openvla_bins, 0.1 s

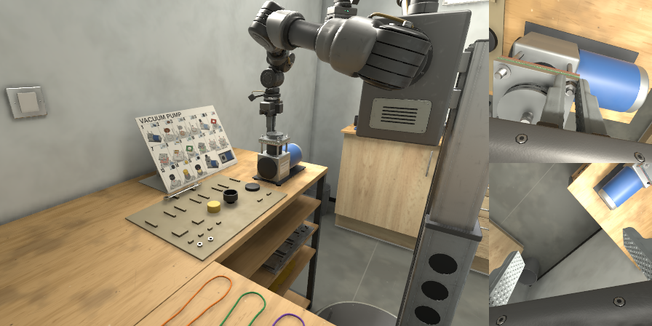R 376 -482 1080, -1 94 34, -91 13 -39, 110. L 108 -132 1118, 0 94 34, 56 -28 78, 12. Base. Camera 444, 0 -94 -34

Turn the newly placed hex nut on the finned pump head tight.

128 128 128 128 128 128 255 128 128 128 128 172 143 19 128 128 128
